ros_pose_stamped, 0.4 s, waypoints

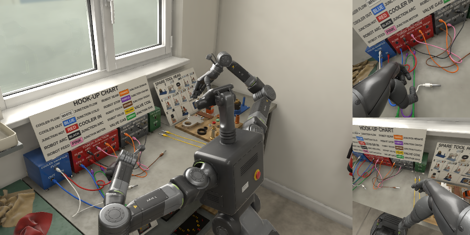R 395 -281 332, -27 55 -79, 94 -3 -34, 96, tips 15 -12 123, 21 106 124, 4 106 125, -13 107 122, -28 104 102. L 426 264 83, 1 -22 -97, -100 -5 0, 9, tips 18 -30 106, 18 -64 108, 6 -43 74, -10 -40 66, -22 -39 59. Base. Camera -432 937 974, 56 -68 -47, -77 -64 2
right_pose: {position: {x: 0.3951, y: -0.2807, z: 0.3318}, orientation: {x: -0.712, y: -0.623, z: -0.084, w: 0.314}}
right_gripper: {position: 0.0960}
right_thumb: {thumb_x: 0.0150, thumb_y: -0.0121, thumb_z: 0.1231}
right_index: {index_x: 0.0211, index_y: 0.1057, index_z: 0.1242}
right_middle: {middle_x: 0.0040, middle_y: 0.1063, middle_z: 0.1253}
right_ring: {ring_x: -0.0125, ring_y: 0.1067, ring_z: 0.1216}
right_little: {little_x: -0.0281, little_y: 0.1044, little_z: 0.1022}
left_pose: {position: {x: 0.4263, y: 0.2641, z: 0.0833}, orientation: {x: 0.720, y: -0.685, z: 0.080, w: 0.078}}
left_gripper: {position: 0.0091}
left_thumb: {thumb_x: 0.0175, thumb_y: -0.0296, thumb_z: 0.1063}
left_index: {index_x: 0.0176, index_y: -0.0644, index_z: 0.1077}
left_middle: {middle_x: 0.0058, middle_y: -0.0431, middle_z: 0.0737}
left_ring: {ring_x: -0.0101, ring_y: -0.0403, ring_z: 0.0662}
left_little: {little_x: -0.0218, little_y: -0.0391, little_z: 0.0591}
base: {forward: 0.0000, left: 0.0000, turn_left: 0.000}

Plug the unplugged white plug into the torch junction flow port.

right_pose: {position: {x: 0.3954, y: -0.2805, z: 0.3317}, orientation: {x: -0.712, y: -0.622, z: -0.084, w: 0.314}}
right_thumb: {thumb_x: 0.0149, thumb_y: -0.0120, thumb_z: 0.1231}
left_pose: {position: {x: 0.4487, y: 0.2597, z: 0.0671}, orientation: {x: 0.543, y: -0.832, z: 0.063, w: 0.097}}
left_thumb: {thumb_x: 0.0176, thumb_y: -0.0298, thumb_z: 0.1066}
left_index: {index_x: 0.0180, index_y: -0.0640, index_z: 0.1080}
left_middle: {middle_x: 0.0058, middle_y: -0.0437, middle_z: 0.0736}
left_ring: {ring_x: -0.0101, ring_y: -0.0404, ring_z: 0.0667}
left_little: {little_x: -0.0213, little_y: -0.0397, little_z: 0.0584}
base: {forward: 0.0001, left: 0.0000, turn_left: 0.000}
